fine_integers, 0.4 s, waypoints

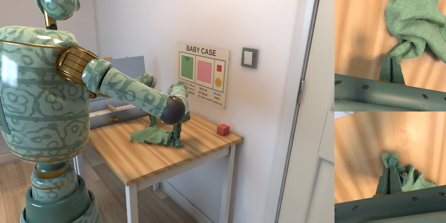R 487 -241 48, 0 1 -100, -100 9 0, 4. L 506 -46 46, -3 -26 -97, -99 12 0, 3. Base. Camera -266 -1053 592, 61 71 -36, 76 -65 0
48750,-24132,4786,-21114,23170,93,356,50647,-4639,4557,19529,-21948,2603,275,0,0,0

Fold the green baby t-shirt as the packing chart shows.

49209,-24187,4178,-21087,23171,53,207,51148,-4692,3973,19536,-21964,2643,0,-5,-2,-4
